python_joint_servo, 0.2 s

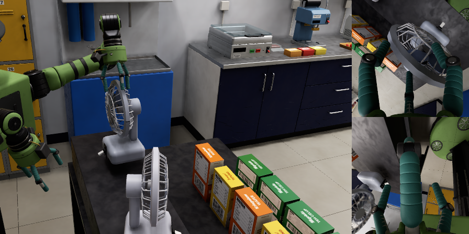R joints 83 51 -64 136 -85 87 -75, 363 -93 1057, 15 34 -93, -31 -87 -37, 100. L joints 107 62 -59 108 -69 108 -17, 417 249 1234, 29 -26 -92, -92 -33 -20, 80. Torso joints 735. Camera 1029 -777 1716, -32 84 -44, 92 38 5
right.servo_j([1.448, 0.896, -1.115, 2.373, -1.488, 1.512, -1.315])
right.gripper.move(0.100)
left.servo_j([1.869, 1.085, -1.021, 1.884, -1.208, 1.881, -0.304])
left.gripper.move(0.080)
torso.move(0.735)

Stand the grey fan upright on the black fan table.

right.servo_j([1.449, 0.897, -1.115, 2.377, -1.488, 1.512, -1.312])
left.servo_j([1.866, 1.157, -1.025, 1.761, -1.304, 1.935, -0.370])
left.gripper.move(0.060)
